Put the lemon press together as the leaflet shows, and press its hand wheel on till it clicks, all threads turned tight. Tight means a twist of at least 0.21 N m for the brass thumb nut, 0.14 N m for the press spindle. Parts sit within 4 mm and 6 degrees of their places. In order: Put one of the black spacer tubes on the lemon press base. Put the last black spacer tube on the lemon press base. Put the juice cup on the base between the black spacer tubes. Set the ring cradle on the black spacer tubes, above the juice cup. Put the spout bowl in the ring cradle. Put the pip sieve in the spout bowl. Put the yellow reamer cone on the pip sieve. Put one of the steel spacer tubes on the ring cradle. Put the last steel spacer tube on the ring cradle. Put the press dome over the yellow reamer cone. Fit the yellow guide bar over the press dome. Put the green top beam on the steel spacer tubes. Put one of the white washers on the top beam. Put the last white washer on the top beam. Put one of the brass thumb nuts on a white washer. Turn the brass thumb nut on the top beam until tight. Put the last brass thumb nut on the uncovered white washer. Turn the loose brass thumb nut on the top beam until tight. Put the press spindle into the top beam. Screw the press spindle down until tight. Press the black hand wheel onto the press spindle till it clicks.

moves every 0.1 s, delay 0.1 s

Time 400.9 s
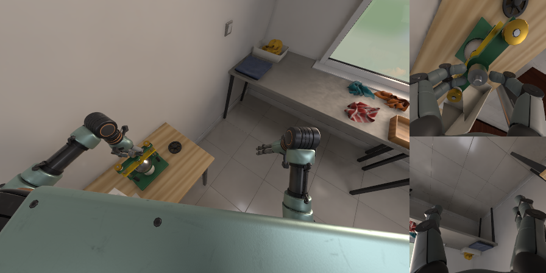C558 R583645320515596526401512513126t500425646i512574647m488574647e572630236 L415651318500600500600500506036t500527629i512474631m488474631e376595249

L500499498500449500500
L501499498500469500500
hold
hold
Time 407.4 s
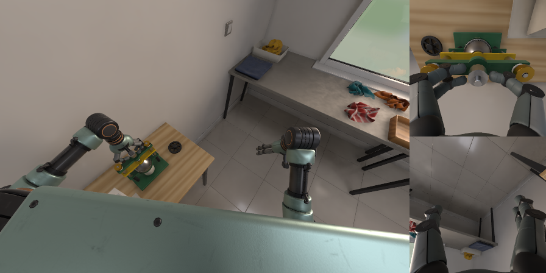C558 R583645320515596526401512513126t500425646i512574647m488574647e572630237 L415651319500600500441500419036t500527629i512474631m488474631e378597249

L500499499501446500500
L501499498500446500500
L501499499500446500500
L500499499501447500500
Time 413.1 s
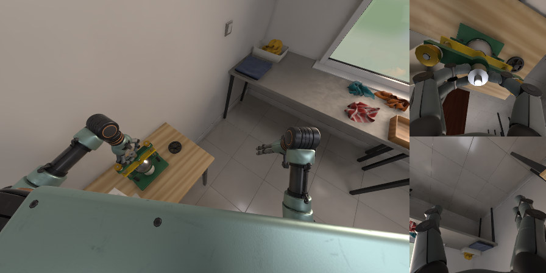C558 R583645320515596526401512513126t500425646i512574647m488574647e572630236 L415652318500600500532500595024t500523629i512481631m488481631e378597248

hold
L501498500
hold
hold
L501497500500504500500t500496498i500504498m500504498
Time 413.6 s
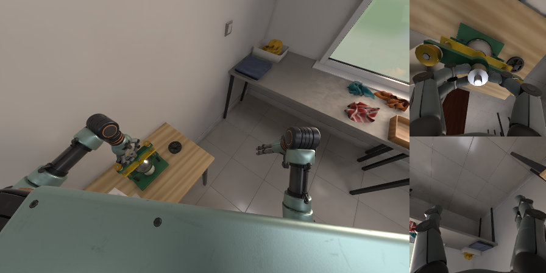C558 R583645320515595526401512513126t500425646i512574647m488574647e572630237 L415652318500600500532500595024t500523629i512481631m488481631e379598248

L501497500500506500500t500500499i500501500m500501500
L501497500500498500500t500502500i500499500m500498500
L501497499501486500500t500503500i500497500m500497500
L501498499501469500500t500504500i500496499m500496499
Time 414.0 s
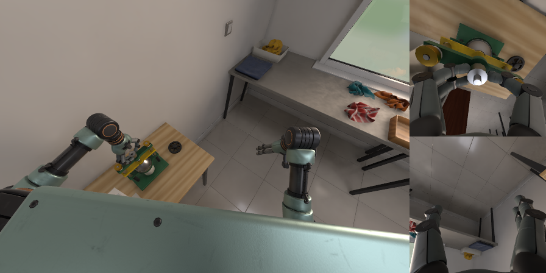C558 R583645320515596526401512513126t500425646i512574647m488574647e572630237 L415652319500600500531500595027t500524629i512479632m488480631e379598248

L501499499500454499500t500504500i500494499m500495499
L501499499500447499500t500502500
L500499498500445500500i500497499
L500499498500445500500
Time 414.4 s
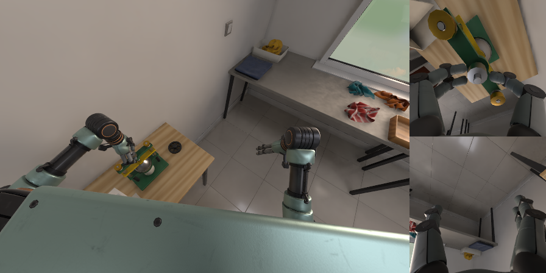C558 R583645320515596526401512513126t500425646i512574647m488574647e572630236 L416652319500600500464500593036t500528629i512474631m488475630e378597248

L500499498500446500500
L500499499500446500500i500501500
L501499499500445500500
L501499499500445500500
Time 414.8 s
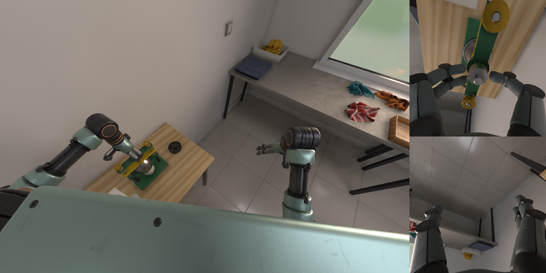C558 R583645320515596526401512513126t500425646i512574647m488574647e572630236 L415652319500600501407500537036t500528629i512474630m488474630e378596248

L501499499500446500500
L500499499500446500500
L500499498500446499500
L500499498500445499500
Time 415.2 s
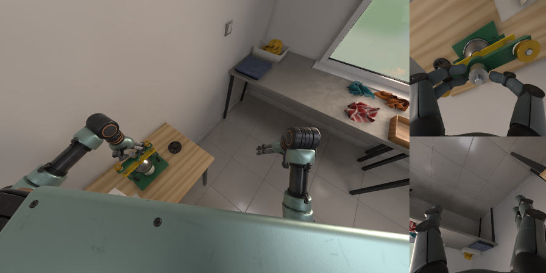C558 R583645320515596526401512513126t500425646i512574647m488574647e572630236 L415652319500600500409500458036t500527629i512474630m488474630e378597248

L501499499500445500500
L501499499500446500500
L500499499500445500500
L500499499500446500500
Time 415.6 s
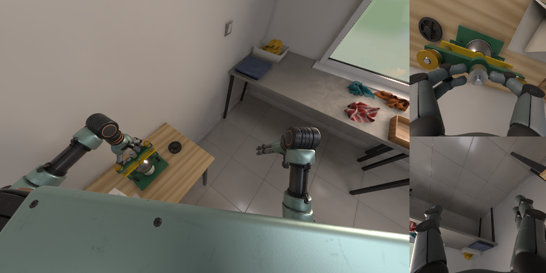C558 R583645320515596526401512513126t500425646i512574647m488574647e572630236 L415652318500600500470500405036t500527629i512474630m488474630e378597248

L501499499500445500500
L501498499500445500500
L500498499500446500500
L500499499500446500500
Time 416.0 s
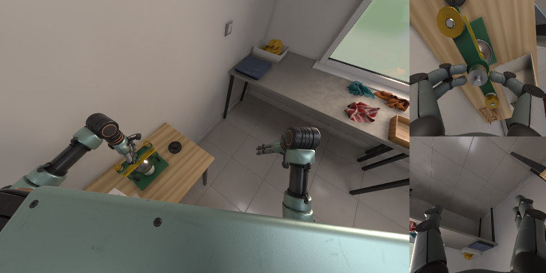C558 R583645320515596526401512513126t500425646i512574647m488574647e572630236 L415652319500600500549500413036t500527629i512474630m488474630e378597248

L500499498500445500500
L501499498500446500500
L501499499500445500500
L501499499500445500500
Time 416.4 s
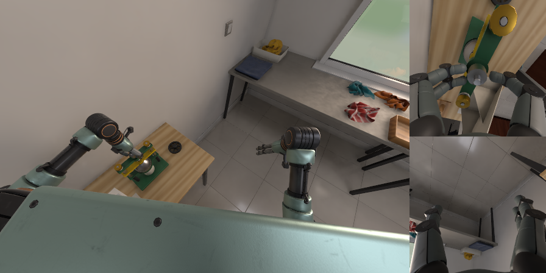C558 R583645320515596526401512513126t500425646i512574647m488574647e572630236 L416652318500600500597500478036t500527629i512474630m488474630e378597248

L500499499500446500500
L500499499500445500500
L500499499500450500500
L501499498500470501500
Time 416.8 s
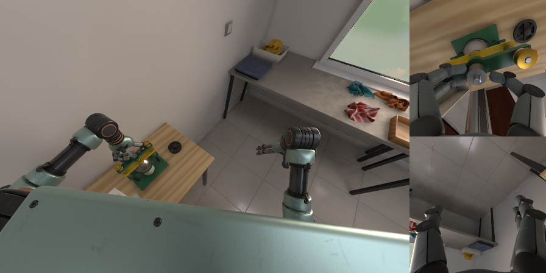C558 R583645320515596526401512513126t500425646i512574647m488574647e572630236 L415652319501600500583499556036t500527629i512474630m488474630e378597248

L501499498500489501500
hold
hold
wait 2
L500499499
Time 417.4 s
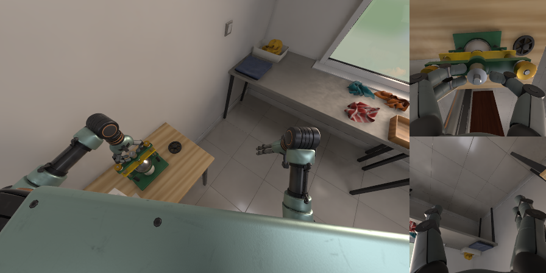C558 R583645320515596526401512513126t500425646i512574647m488574647e572630236 L415652319500600500571500570036t500527629i512474630m488474630e378597248

hold
hold
L500500498
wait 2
L501498499500501500500t500495500i500505500m500505500
hold
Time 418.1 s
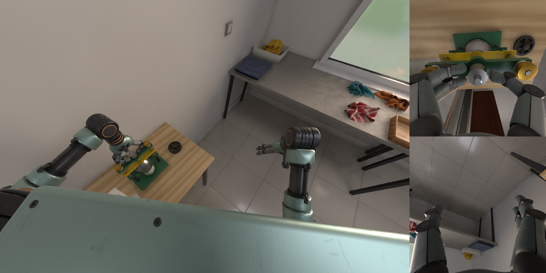C558 R583645320515596526401512513126t500425646i512574647m488574647e572630236 L415652318500600500571500570036t500527629i512474630m488474630e378597248

L501499499500502500500i500505500
L500499499500503500500t500497500i500505500m500505500
L500499499500505500500t500503500i500502500m500505500
L500499498501508500500t500503500i500499500m500502500
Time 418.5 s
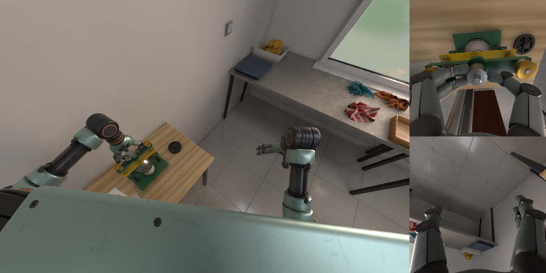C558 R583645320515596526401512513126t500425646i512574647m488574647e572630236 L415652318500600500573500568027t500523629i512479631m488479630e378597248

L501499499501517500500t500499499i500502499m500501499
L501499499500527500500t500494498i500504498m500503498
L501500500500538500500i500505498
L500499500500546500500
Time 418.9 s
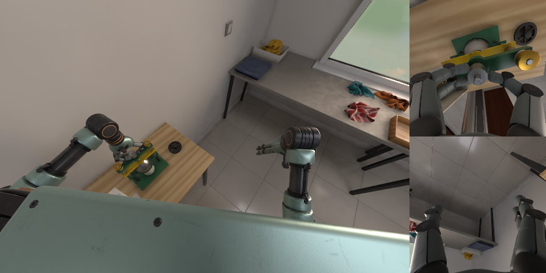C558 R583645320515595526401512513126t500425646i512574647m488574647e572630237 L415652318500600500588500547026t500524629i512480630m488481630e378597248

L501499500500550500500
L501499500500552500500t500496498i500505498m500504498
L501499500500553500500t500495498i500506498m500505498
L501499500500553500500
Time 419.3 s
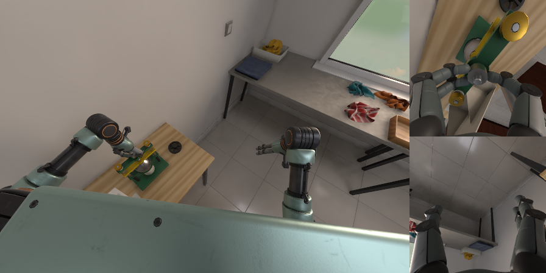C558 R583645320515596526401512513126t500425646i512574647m488574647e572630237 L415652319500600500597500476025t500523629i512480630m488481630e378597249

L501499499500552500500t500493497i500508497m500507497
L502499499500551500500m500507498
L502499499500552500500
L502499499500552500500
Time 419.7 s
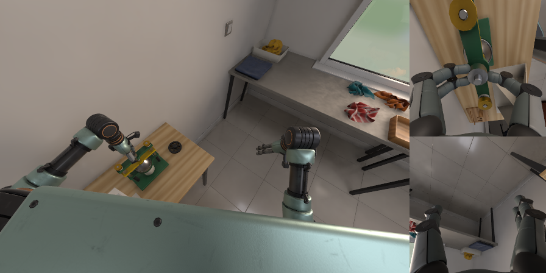C558 R583645320515596526401512513126t500425646i512574647m488574647e572630237 L415652318500600500551500414025t500523629i512480630m488481630e378597248

L502500499500551500500
L502500499500552500500
L502500498500553500500
L502500498499553500500
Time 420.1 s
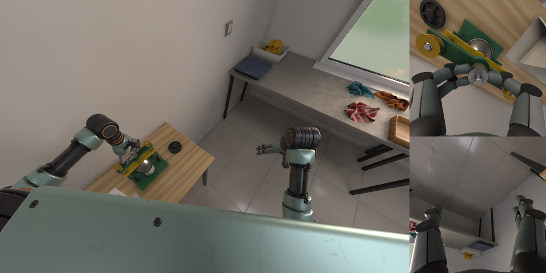C558 R583645320515595526401512513126t500425646i512574647m488574647e572630237 L415653319500600501476501403024t500523629i512481630m488482630e378597248

L502500498499552500500
L501500498500551500500
L501500498500552500500
L501500498500553501500
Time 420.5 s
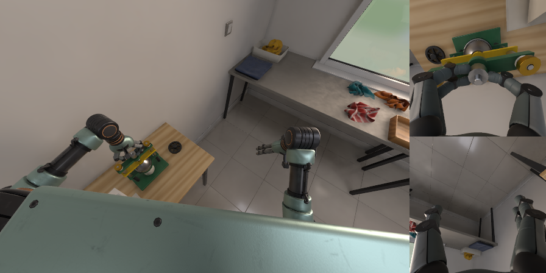C558 R583645320515596526401512513126t500425646i512574647m488574647e572630236 L415653319500600501414501448024t500523629i512481630m488482630e378597248

L501500498500552501500
L501500498500552500500
L500500498500552500500
L500500498500552501500
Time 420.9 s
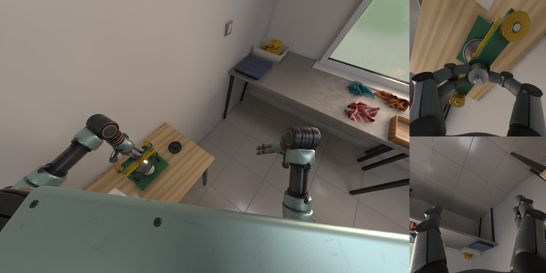C558 R583645320515596526401512513126t500425646i512574647m488574647e572630236 L415653319501600500403500525024t500523629i512481630m488482630e378597248

L500500498500552501500
L500500499500552501500
L500500499500552500500
L500500499500551500500
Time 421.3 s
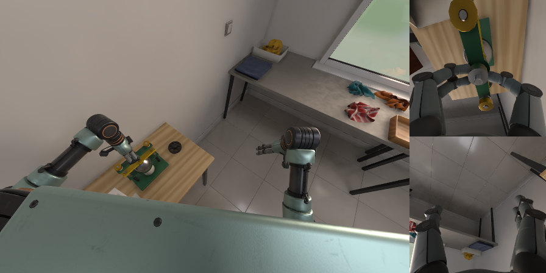C558 R583645320515596526401512513126t500425646i512574647m488574647e572630236 L415653318500600500450500587025t500523629i512481630m488482630e378598248

L500500499501552500500
L500500499501549500500
L500500499501531500500
hold
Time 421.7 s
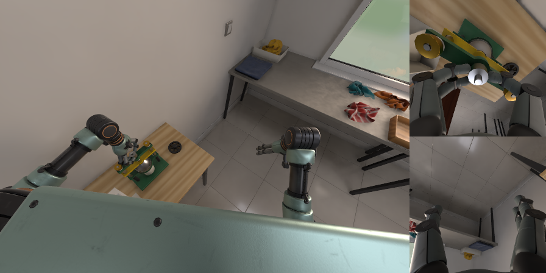C558 R583645320515596526401512513126t500425646i512574647m488574647e572630237 L415653318500600500523500597025t500523629i512481630m488482630e378597248

hold
hold
L501500500500504500500t500496499i500504499m500503499
L501500500500506500500t500500499i500501500m500501500
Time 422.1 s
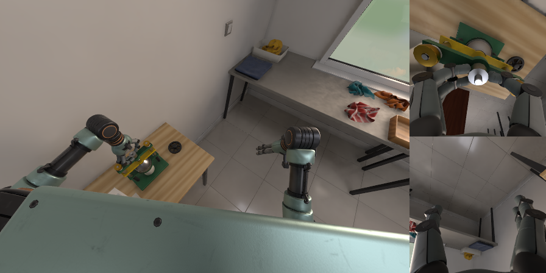C558 R583645320515596526401512513126t500425646i512574647m488574647e572630237 L415653318501600500532500595025t500523629i512481630m488482630e378597248

L500500500500498501500t500502500i500499500m500499500
L500500500501485501500t500503500i500497500m500497500
L500500500501469500500t500504500i500496500m500496500
L501499499500455500500t500504500i500495500m500496500
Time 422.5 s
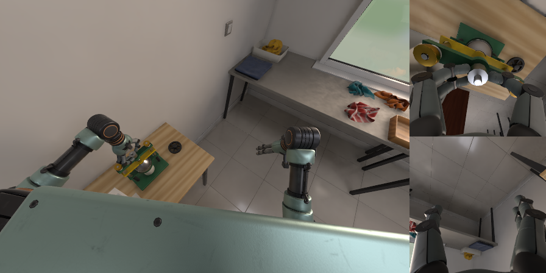C558 R583645320515596526401512513126t500425646i512574647m488574647e572630237 L415653319500600500528500596028t500525629i512480631m488480631e379599248

L500499498500448500500t500502500m500497500
L500499498500447500500m500496500
L501499498500448500500t500499501
L501499499500447500500m500498500
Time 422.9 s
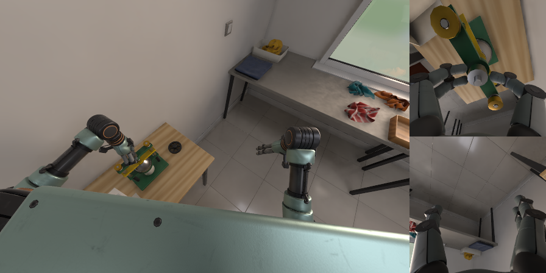C558 R583645320515596526401512513126t500425646i512574647m488574647e572630236 L415653318500600500456500590035t500528629i512475631m488476631e379598248

L500498499500447500500
L500499499500448500500
L501499499500449500500
L501499499500447500500
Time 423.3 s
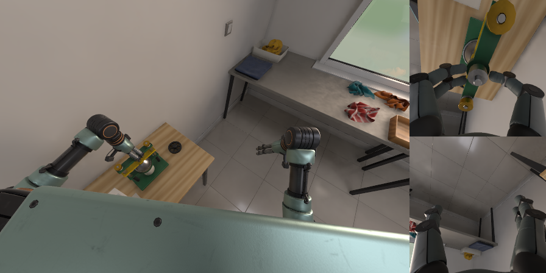C558 R583645320515596526401512513126t500425646i512574647m488574647e572630236 L415653318500600500405500531036t500527630i512475631m488474631e379598248

L500499499501447500500
L500499499501448501500
L501499498500447500500
L501499499500449500500
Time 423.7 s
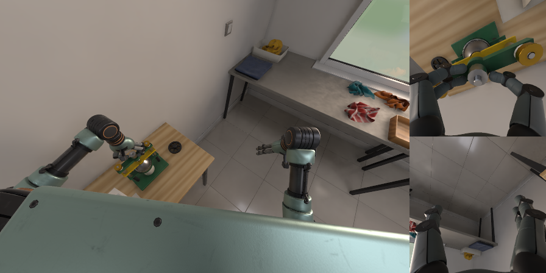C558 R583645320515596526401512513126t500425646i512574647m488574647e572630236 L415653319499600500412500453036t500527630i512475631m488474631e379598248

L500499499500448500500
L500499499500447500500
L500499498500448500500
L501499499501448500500
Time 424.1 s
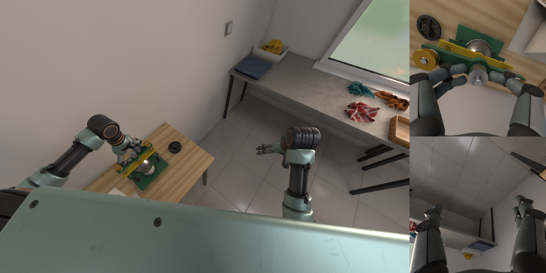C558 R583645320515596526401512513126t500425646i512574647m488574647e572630236 L415653318500600500472500404036t500527630i512475631m488474631e379599248

L501498499501448500500
L501499499500448500500
L500499499500448500500
L500499499500447500500
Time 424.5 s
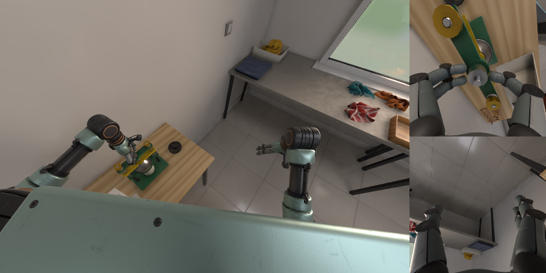C558 R583645320515596526401512513126t500425646i512574647m488574647e572630236 L415653319500600500539500408036t500527630i512475631m488474631e379599248

L501499498501448500500
L501499498501448500500
L500499499500448500500
L500499499500451500500
